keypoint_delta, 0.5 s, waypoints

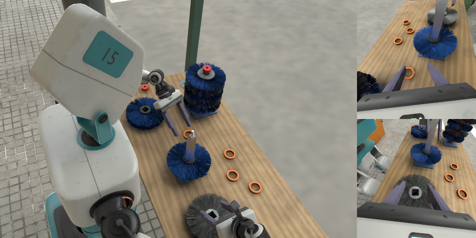R 178 977 451, -32 70 63, 89 0 46, 75. L 73 1000 840, 48 74 -47, -70 0 -71, 72. Base. Camera 1078, 4 74 67, 100 -6 0

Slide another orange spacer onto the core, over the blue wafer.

R500500500 L519521484580506554491505603 B500500500
